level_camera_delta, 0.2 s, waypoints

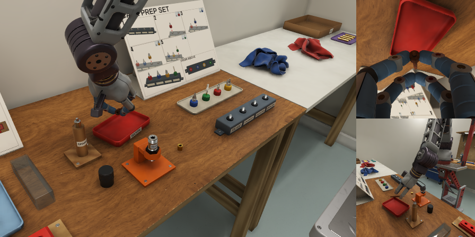R -126 398 624, 7 84 54, -98 -3 17, 8, tips 19 -13 146, 18 11 146, -18 4 146, -18 -6 146. Camera 500, 4 57 82, 100 -8 0

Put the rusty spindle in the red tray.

R491525510518497496492t500519491i500474486m500474484r500525485
